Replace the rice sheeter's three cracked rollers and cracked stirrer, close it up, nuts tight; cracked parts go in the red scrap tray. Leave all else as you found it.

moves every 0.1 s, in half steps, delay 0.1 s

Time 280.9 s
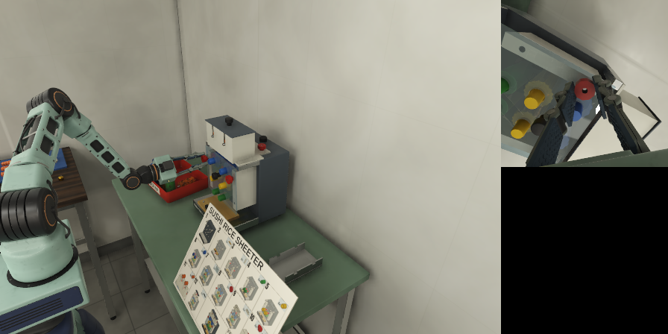C529 R449651542584500554462429559029e355576476

R504500502
hold
hold
R504500502541500525500
R504500502583500553500
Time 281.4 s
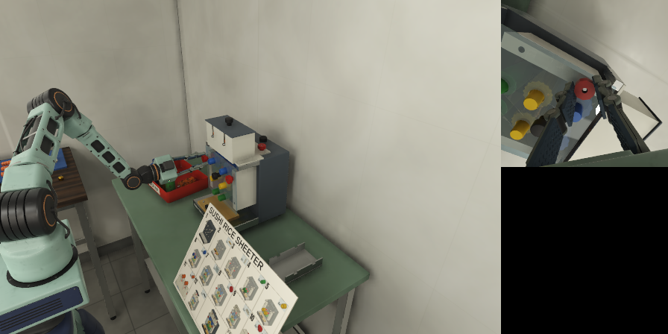C529 R449651542584500554463426557029e356575476

R504500502602500564500
R504500502603500566500
R504502502603500566500
R504502502600500566500
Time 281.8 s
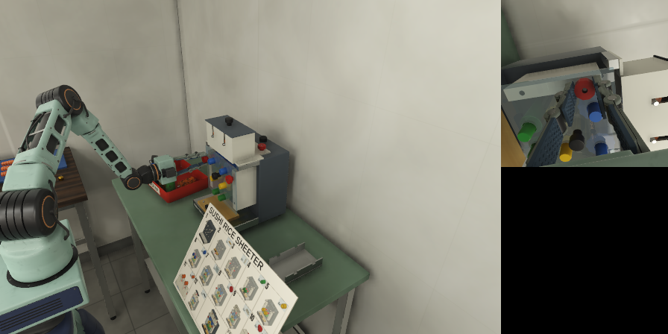C529 R450651542584499554506401489029e365572476

R504502502603500566500
R504504502603500566500e553492498
R504504502600500566500
R504504502600500566500
